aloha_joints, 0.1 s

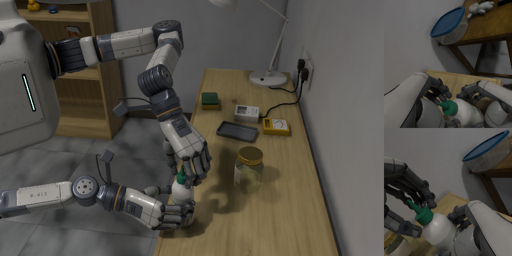R joints 49 1 -78 74 -14 -23 144, 487 249 74, 6 96 -29, 100 -6 0, 46, tips 15 15 124, 21 76 125, 4 76 125, -13 76 121, -28 73 109. L joints 108 67 -108 112 67 -63 55, 485 250 142, 0 0 -100, -100 -5 0, 39, tips 15 -20 125, 21 -74 125, 4 -74 125, -12 -74 122, -28 -76 109. Torso joints 411. Camera 951 -73 642, -67 50 -55, 60 80 0
[1.893, 1.162, -1.880, 1.958, 1.162, -1.104, 0.967, 0.41, 0.015, -0.020, 0.125, 0.021, -0.074, 0.125, 0.004, -0.074, 0.125, -0.012, -0.074, 0.122, -0.028, -0.076, 0.109, 0.852, 0.026, -1.363, 1.297, -0.242, -0.406, 2.515, 0.48, 0.015, 0.015, 0.124, 0.021, 0.076, 0.125, 0.004, 0.076, 0.125, -0.013, 0.076, 0.121, -0.028, 0.073, 0.109, 0.411]

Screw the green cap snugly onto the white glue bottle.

[1.864, 1.028, -1.853, 1.958, 1.056, -1.391, 1.462, 0.41, 0.015, -0.020, 0.125, 0.021, -0.074, 0.125, 0.004, -0.074, 0.125, -0.012, -0.074, 0.122, -0.028, -0.077, 0.109, 0.805, 0.003, -1.328, 1.318, -0.301, -0.486, 2.517, 0.32, 0.016, 0.036, 0.120, 0.021, 0.064, 0.123, 0.004, 0.070, 0.124, -0.013, 0.074, 0.121, -0.028, 0.072, 0.109, 0.411]
